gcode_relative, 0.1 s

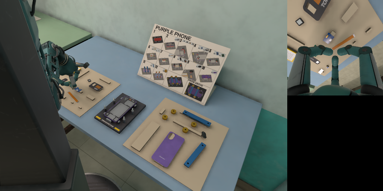R 408 18 54, 0 -1 -100, -88 48 0, 14, tips 0 -15 136, 13 8 136, -13 8 136. Base. Camera -377 -244 719, 73 -10 -68, -8 -100 6

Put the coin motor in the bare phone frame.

G91 G1 X6.8 Y25.0 Z-0.1 A0.2 B-0.1 C5.4 S14.3
